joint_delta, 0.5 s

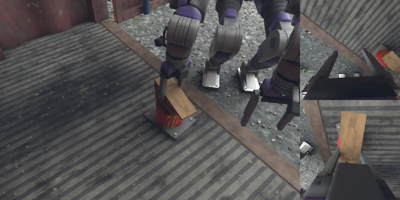R joints 11 55 149 -2 80 -50, 420 -297 146, -8 -7 -99, 64 -77 0, 60. L joints -20 60 118 -5 77 20, 566 -53 211, 0 0 -100, 0 -100 0, 80. Torso joints 25. Camera 955 -291 691, -66 -9 -74, -14 99 0

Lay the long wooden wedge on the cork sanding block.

R500512505500500500520
